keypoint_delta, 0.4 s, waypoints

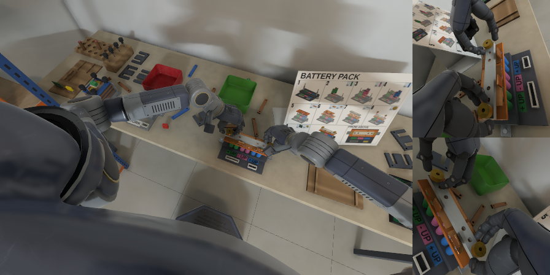R 239 610 287, 0 100 -1, -14 1 99, 31, tips 14 24 124, 23 70 125, 6 69 125, -10 40 65, -22 40 57. L 90 611 351, 0 100 0, -100 0 -5, 30, tips 16 -24 124, 23 -69 126, 6 -70 125, -10 -40 64, -22 -40 58. Base. Head 22 62. Camera 1558, 0 88 47, 100 0 0

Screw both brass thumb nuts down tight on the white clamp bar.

R501500499516500516482499483t501504500i500495500m500495500r500500500l501499502 L501500499514499482486499518t499496500i500506499m500504500r500500502l501501502 B500500500 E500500
